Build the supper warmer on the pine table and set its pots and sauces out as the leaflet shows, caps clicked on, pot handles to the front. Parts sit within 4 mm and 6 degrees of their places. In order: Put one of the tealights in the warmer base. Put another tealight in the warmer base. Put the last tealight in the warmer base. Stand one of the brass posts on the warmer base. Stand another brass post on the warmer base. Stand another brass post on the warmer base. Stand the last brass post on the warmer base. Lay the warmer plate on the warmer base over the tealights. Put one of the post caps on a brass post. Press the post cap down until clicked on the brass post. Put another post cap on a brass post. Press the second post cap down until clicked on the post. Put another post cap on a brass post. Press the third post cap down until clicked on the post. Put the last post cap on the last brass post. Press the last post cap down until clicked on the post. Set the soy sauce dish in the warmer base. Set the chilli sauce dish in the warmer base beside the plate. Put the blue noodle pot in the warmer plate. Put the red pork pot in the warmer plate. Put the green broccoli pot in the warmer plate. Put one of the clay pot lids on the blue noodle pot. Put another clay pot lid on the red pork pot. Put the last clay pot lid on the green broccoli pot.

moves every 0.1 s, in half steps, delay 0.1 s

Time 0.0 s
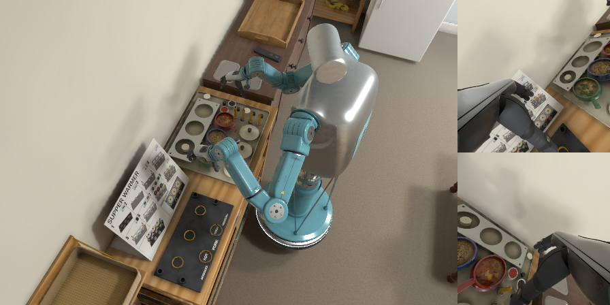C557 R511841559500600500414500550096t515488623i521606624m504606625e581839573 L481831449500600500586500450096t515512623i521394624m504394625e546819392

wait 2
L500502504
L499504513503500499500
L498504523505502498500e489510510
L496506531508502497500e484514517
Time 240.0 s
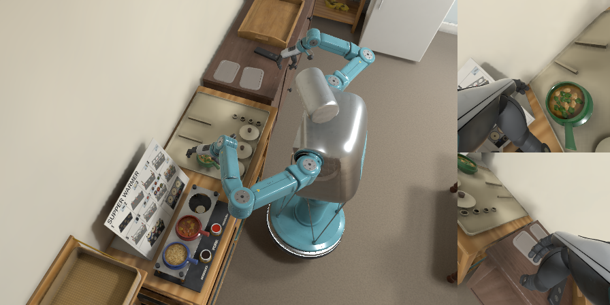C557 R582855618500600500401500517037t515521624i524573625m507573625e673830607 L481873482500600500594500465096t515530613i521377613m504376613e517820399

L514510564500510500500
L509506542502508501500
L504502520
hold
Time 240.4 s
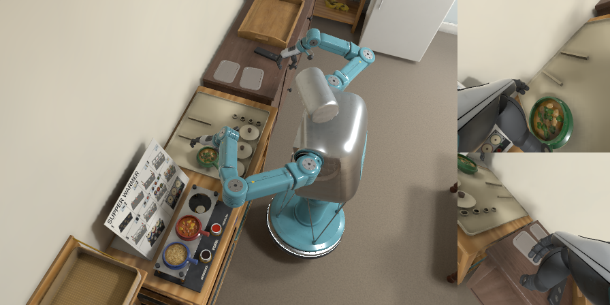C557 R582855618500600500401500517037t515521624i524573625m507573625e673829607 L483875494500600500591500459096t515530613i521377613m504376613e512821410

hold
L500500500
hold
hold
hold
L498500499
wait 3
L498506499t500495503i500505504m500505504
L498510499
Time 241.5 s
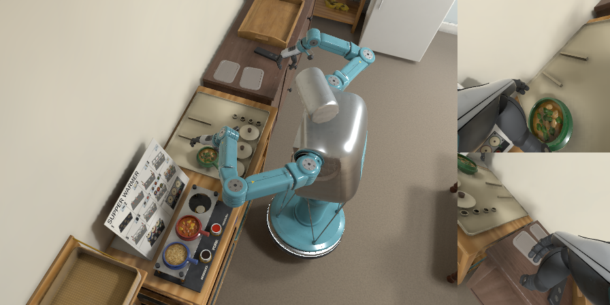C557 R582855618500600500401500517037t515521624i524573625m507573625e673829606 L483875495499600500591501459096t515530613i521377613m504376614e511821411

L498520499i500505504m500505504
L498528499i500506504m500506504
L500534500i500506504m500506504
L500532500t500499501i500506504m500506504
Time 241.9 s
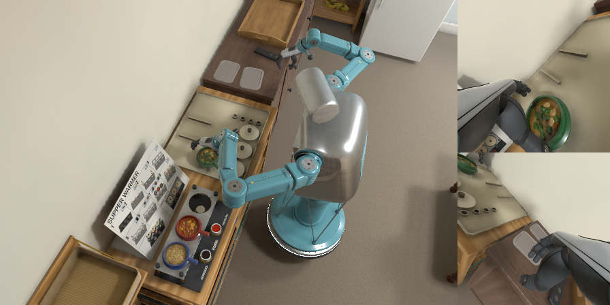C557 R582855618500600500401500517037t515521624i524573625m507573625e673829606 L483879494499600500591501459096t515525616i521382617m504381618e511823411

L500524500t500497502i500506503m500505503
L500514500t500496502i500506503m500505503
L500506500t501495503i500506503m500506503
Lm500505502
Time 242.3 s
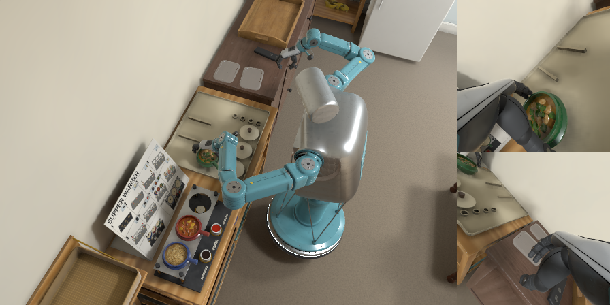C557 R582855618500600500401500517037t515521624i524573625m507573625e673829606 L483884494499600500591501459096t515521618i521391622m504389623e511826411

Lt500497502i500504502m500505502
Lt500496502i500503502m500505501
Lt500495503
Lt500495503i500499499m500505500
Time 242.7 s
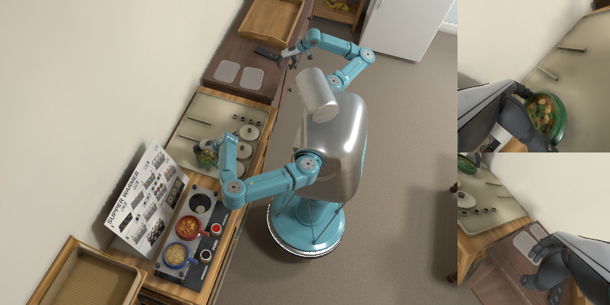C557 R582855618500600500401500517037t515521624i524573625m507573625e673829606 L483884494499600500591501459096t515517621i521394624m505396625e511826411

Lt500495502m500505500
Lt500494502m500505500
Lm499500500
Lt500495501
Lt500485503i500508502m500504500
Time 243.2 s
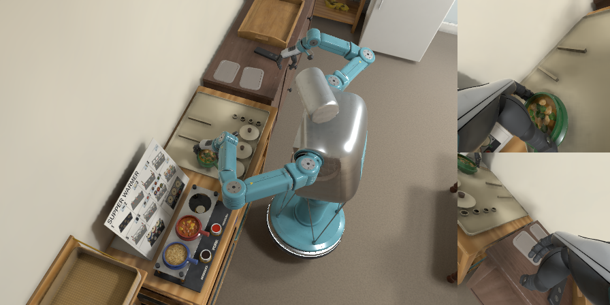C557 R582855618500600500401500517037t515521624i524573625m507573625e673829606 L483884495499600500591501459096t515511623i521395624m504399625e511826411

Lt500474504i500515504m500510501
L500502500t501466503i499522504m500513500
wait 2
L500492500t500467502i499518503m501512500e499488502
L500478500
